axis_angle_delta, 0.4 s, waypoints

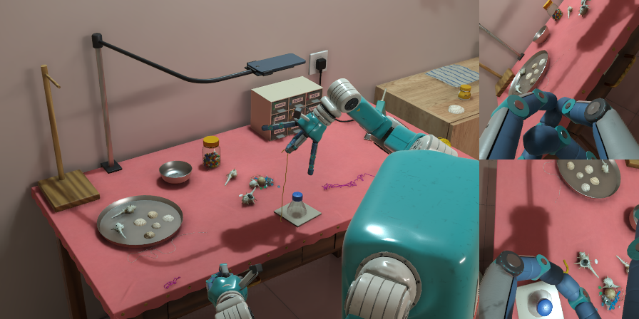R 425 -262 235, 57 39 -72, 30 -92 -25, 0, tips 0 -4 111, 87 0 116, 0 5 111, -87 0 116. L 417 148 120, 54 -81 -24, -83 -56 1, 0, tips 0 6 123, 12 0 124, 0 -6 122, 17 0 79. Camera -106 1186 1106, 36 -78 -50, -91 -42 0

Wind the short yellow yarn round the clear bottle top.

right position: -2.4 -2.4 -2.6; rotation: 0.34 0.65 -0.68 9.1; thumb: 0.0 0.3 -0.2; index: 0.0 0.0 0.0; middle: 0.0 -0.5 -0.3; ring: 0.0 0.0 0.0
left position: 0.0 0.0 0.0; thumb: 0.0 0.0 0.0; index: 0.0 0.0 0.0; middle: 0.0 0.0 0.0; ring: 0.0 0.0 0.1
